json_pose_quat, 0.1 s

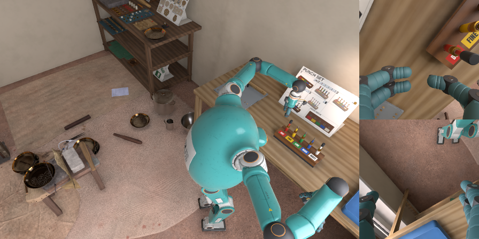R 277 -403 238, 0 0 -100, 0 100 0, 126, tips 0 -75 146, 12 74 147, -12 74 147. L 438 253 151, 2 5 -100, -41 -91 -5, 22, tips 0 20 129, 12 -19 131, -12 -19 131. Base. Camera -325 -768 1306, 5 66 -75, 100 -8 0
{"right": {"position": [0.277, -0.403, 0.238], "rotation": [0.001, -0.001, -1.000, -0.002], "gripper": 0.126, "thumb": [0.000, -0.075, 0.146], "index": [0.012, 0.074, 0.147], "middle": [-0.012, 0.074, 0.147]}, "left": {"position": [0.438, 0.253, 0.151], "rotation": [0.025, -0.978, 0.209, -0.007], "gripper": 0.022, "thumb": [0.000, 0.020, 0.129], "index": [0.012, -0.019, 0.131], "middle": [-0.012, -0.019, 0.131]}, "base": [0.000, 0.000, 0.000]}

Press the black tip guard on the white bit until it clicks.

{"right": {"rotation": [0.001, -0.001, -1.000, -0.001]}, "left": {"position": [0.416, 0.303, 0.143], "rotation": [0.026, -0.977, 0.211, -0.005], "thumb": [0.000, 0.020, 0.130], "middle": [-0.012, -0.018, 0.131]}}
